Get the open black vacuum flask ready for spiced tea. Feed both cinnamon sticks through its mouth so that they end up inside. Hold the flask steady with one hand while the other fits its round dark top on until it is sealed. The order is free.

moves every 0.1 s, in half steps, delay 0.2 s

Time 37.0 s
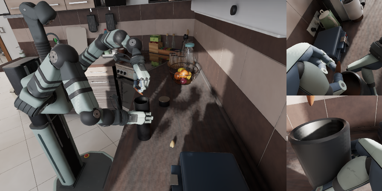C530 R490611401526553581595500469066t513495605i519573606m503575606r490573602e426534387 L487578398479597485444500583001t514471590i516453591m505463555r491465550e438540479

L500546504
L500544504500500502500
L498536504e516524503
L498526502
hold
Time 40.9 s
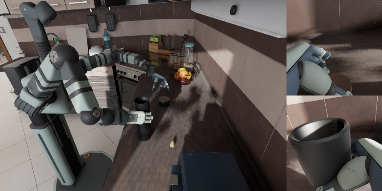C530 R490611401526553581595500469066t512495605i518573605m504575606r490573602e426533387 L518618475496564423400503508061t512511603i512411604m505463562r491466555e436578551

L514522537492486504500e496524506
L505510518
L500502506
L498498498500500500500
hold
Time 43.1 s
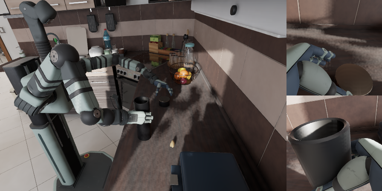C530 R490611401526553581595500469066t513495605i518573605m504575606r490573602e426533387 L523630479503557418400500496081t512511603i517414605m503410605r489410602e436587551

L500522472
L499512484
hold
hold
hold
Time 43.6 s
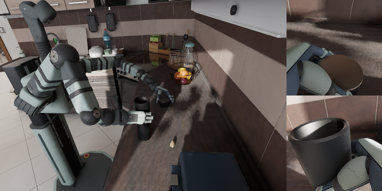C530 R490611401526553581595500469066t513495605i518573605m504575606r490573602e426533387 L524637470503557418400499496081t512511603i517414605m503410605r489410602e440590546

hold
L498498498
L498498496
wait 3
Lt500496501i500502500m500504500r500504500
Lt500495501i500503500m500506500r500505500
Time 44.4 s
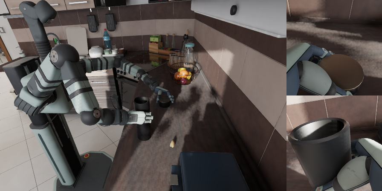C530 R490611401526553581595500469066t513495605i518573605m504575606r490573602e426533387 L523637470503557418400500496081t512511603i517414605m503410605r489410602e440591546

Li501500500r500505500
Lt500497501i501495499m500506500r500505500
Lm500506500r500505500
Li500496499r500505500
Lm500505500r500505500
Lm500505500r500505500
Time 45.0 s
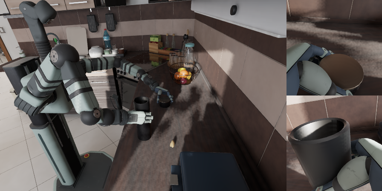C530 R490611401526553581595500469066t513495605i518573605m504575606r490573602e426533387 L523637470503557418400500496078t512507604i518415606m503418605r490417602e440591546

Lt500493501i500504501m500502500r500501500
Lt501480503i500511503m500504500
Lt501468501i499517503m500507500r500499500
Lt501470500i499516502m500511499
L498486498i499516502m500512499r500501500
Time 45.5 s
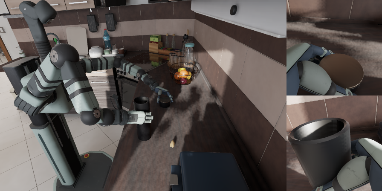C530 R490611401526553581595500469066t513495605i518573605m504575606r490573602e426533387 L524637470503557418400500496073t513504605i518415606m503422605r490423602e440591546

L496466496m500513499r500502500
L491444485t500473499i500513502
L484432467502502500500r500506500
L475428448502504500500e511474491
L468426434500506500500r500504500
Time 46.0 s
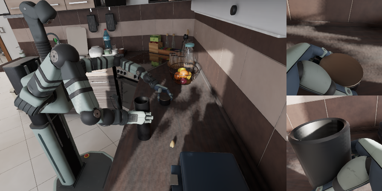C530 R490611401526553581595500469066t513495605i518573605m504575606r490573602e426533387 L523633469503557418400500496066t513499606i517419606m503421605r489422602e440587547

L464428430500506500500m500511499r500501500
L464428430500506500500
L464430430500506500500
L464428428500506500500
L466428430500506500500
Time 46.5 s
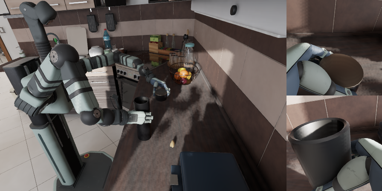C530 R490611401526553581595500469066t513495605i518573605m504575606r490573602e426533387 L516615455500557418400499500067t512500605i517419607m503422605r489423602e442579544

L464430430500506500500
Rt499525502 L464430430500506500500e517464457
L464430430502506498500e517464451
L468432434
L470438440500504500500
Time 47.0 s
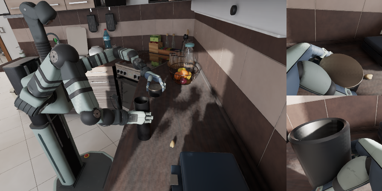C530 R490611401526553581595500469066t513495605i518573605m504575606r490573602e426533387 L507596436495557418400499505067t512500605i517419607m503422605r489423602e446569535

L475450450
L482464465500504500500
L487476479
L492488492
hold
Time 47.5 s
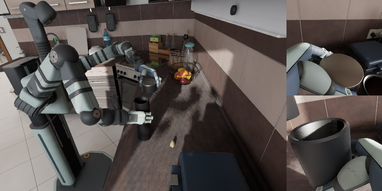C530 R490611401526553581595500469066t513495605i518573605m504575606r490573602e426533387 L499580420492558419400500510067t512500605i517419607m503422605r489423602e448560524

hold
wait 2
L487498477498500500500
L477498453
L466496430498500498500
L462498426496500498500e511498445
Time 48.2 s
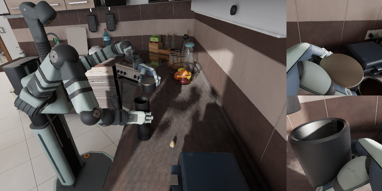C530 R490611401526553581595500469066t513495605i518573605m504575606r490573602e426533387 L498579418492557418401500510067t512500605i517419607m503422605r489423602e449559522

L468506440t500472499i501512501r500502501e511506453
L478516463
L489520483
L494524496r500505500
L498522500
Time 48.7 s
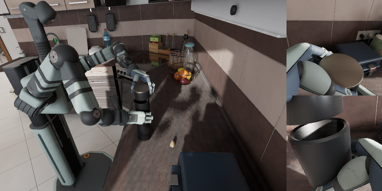C530 R490611401526553581595500469066t513495605i518573605m504575606r490573602e426533387 L490580402492556417401501510066t512500605i518420607m503422605r489423602e451558510

L500520502
L498522502
L498528500t497473499m500512499r500502500
L498534500
L498536500
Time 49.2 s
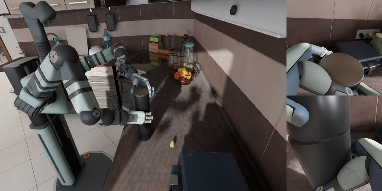C530 R490611401526553581595500469066t512495605i518573605m504575606r490573602e426534387 L490584401492555417401502510066t515500606i518421606m504422605r489424602e452560510

L500536500504500502500t498471500i498512502m499509500
hold
hold
hold
L500520496
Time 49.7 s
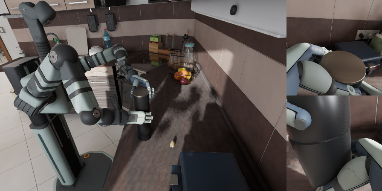C530 R490611401526553581595500469066t512495605i518573605m503575606r490573602e426534387 L490585402493554416401502510066t519500606i520420607m505422605r489424602e452562511

L500510496
L500500496
L498494496
L498490498t497471499r501501500
L498488500
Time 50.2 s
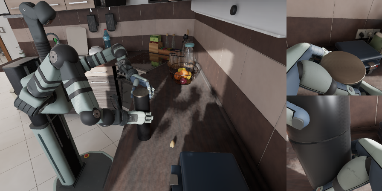C530 R490611401526553581595500469066t512495605i518573605m504575606r490573602e426534387 L490585401492555417401501510067t518500606i518419607m504422605r489424602e452561511

L498488500t500471499
hold
Lt502471499r500503500
hold
Lt502478500i501510501m500507499r500502500
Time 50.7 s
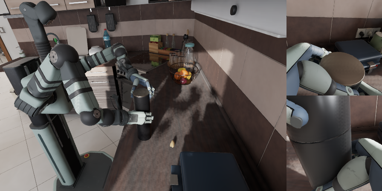C530 R490611400526553581595500469066t513495605i518573605m504575606r490573602e426533387 L490584401491556417401500510067t516500606i517419606m503421605r489423602e451559510

L498496504t501493501i500503501m500502500r500501500
R496502502 L498498504t500501500i500499500m500499500r500499500
hold
Li501500500m500499500r501498500
Lt501499500m500498500
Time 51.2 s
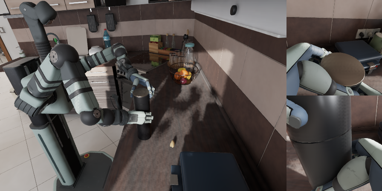C530 R490611401526553581595500469066t513495605i518573605m504575606r490573602e426533387 L490584401492555417401501510070t515502606i516417606m503421605r489423602e451560510

Lt501500500i501499500m500496500r500496500
Lt501503499i501498499m500493500r500493500
Lt500505499i501495499m501492500r500493500
Lt499507498i501494498r500492500
L498500502t498505499i501494498
L499490516t498502499i500498499r500496500
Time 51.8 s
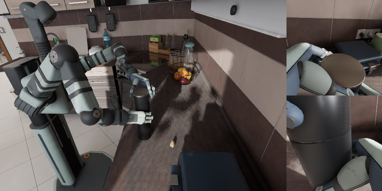C530 R490611401526553581595500469066t513495605i518573605m504575606r490573602e426533387 L490583401492555417401501510079t515506604i517415606m503414606r489416602e451559510

L502478534t499500500e494498528
L503466552e489494543
L504458566e485490551
L506448574e481486557
R498498498 L505448576
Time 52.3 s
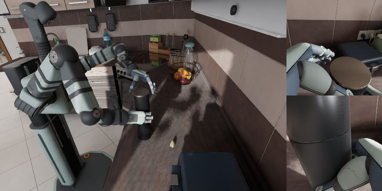C530 R490611401526553581595500469066t513495605i518573605m504575606r490573602e426534387 L490580407492555417401501510081t513510603i517411604m504411606r489410602e450558516

R500478498 L504452568
R506456494 L503458558
R525438485500504500500 L501466546
R548440473500510500500 L498476534
R571452460500516500500 L499488518
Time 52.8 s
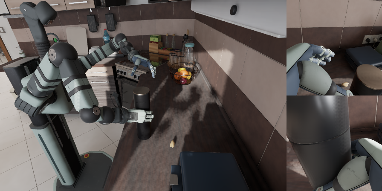C530 R491608401526553581595500469066t512495605i517573605m503575606r489573602e424531388 L493567425492555417401501510081t513510603i517411604m504411606r489410602e444555530

R587466453500520498500 L500496506
R595482448500524498500
R597490448500528498500
R597492448500528500500
R595494450500528500500
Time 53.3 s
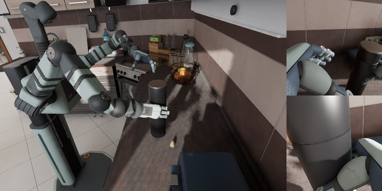C530 R511598390537553576590500456066t512495605i517573605m503575606r489573602e424532388 L493564430492555417401501510081t513510603i517411604m504411606r489410602e442554533

R595504448500528498500
R591516449500526498500
R577530459500520498500
R558538467500514498500
R535538480500508500500
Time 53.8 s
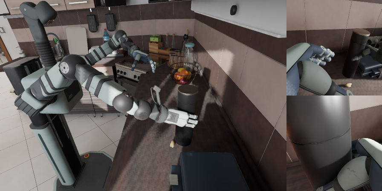C530 R537599376554553566577501436066t512495605i517573605m503575606r489573602e433544384 L493564430492555417401501510081t513510603i517411604m504411606r489410602e442554533

R517530489498506500500
R502528496
R498524500
R496516502
R496502502500500498500
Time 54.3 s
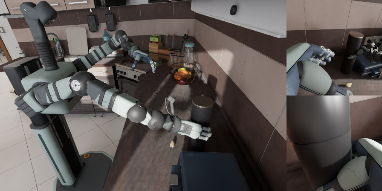C530 R547608371558553561572501431066t512495605i517573605m503575606r489573602e438557381 L493564430492556417401501510081t513510603i517411604m504411606r489410602e442554533

hold
Rt502525502
R498500500t501519503i499487500m501493500r500497500
Rt500506501i500496500m500498500r500499500
R496498500t499500500i500501500m500501500r500501500
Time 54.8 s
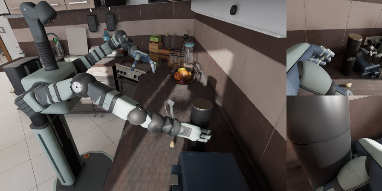C530 R547611371559553561572500431066t512495605i517573605m503575606r489573602e439558381 L493564430492555417401501510081t513510603i517411604m504411606r489410602e442554533

Rt499500500
Rm500501500r500501500
Rt500501500i500501500m500501500r500501500
Rt501500500i500503500m500503500r500503500
Rt501499500i500509500m500509500r500509500
Rt501498500i500514499m500513500r500513500
Rt501498500r500510500
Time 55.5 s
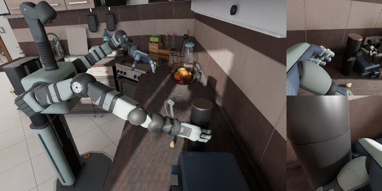C530 R547611371559553561572500431073t512491604i517576605m503577606r489575602e439559381 L493564430492555417401501510081t513510603i517411604m504411606r489410602e442554533

R494496498m500505499r500507500
R485490487i500501500r500504499e498496500
R471482474e492484496
R456476461t500501500
R445470449
